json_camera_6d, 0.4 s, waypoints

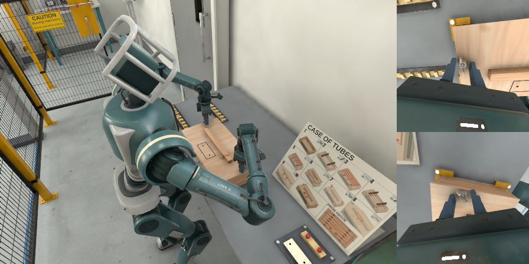R 203 153 1066, 8 75 66, -65 54 -54, 35. L 43 -63 1335, 7 74 67, 12 66 -74, 31. Base. Camera 941, -8 -75 -66
{"right": {"position": [0.203, 0.153, 1.066], "rotation": [0.758, 0.381, -0.529, -0.647, 0.542, -0.537], "gripper": 0.035}, "left": {"position": [0.043, -0.063, 1.335], "rotation": [0.991, -0.130, 0.040, 0.116, 0.657, -0.745], "gripper": 0.031}, "base": [0.000, 0.000, 0.000]}

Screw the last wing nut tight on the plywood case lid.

{"right": {"position": [0.203, 0.153, 1.066], "rotation": [0.988, -0.148, 0.046, 0.132, 0.647, -0.751], "gripper": 0.046}, "left": {"position": [0.043, -0.063, 1.336], "rotation": [0.578, -0.572, 0.582, 0.813, 0.341, -0.472], "gripper": 0.046}, "base": [0.000, 0.000, 0.000]}
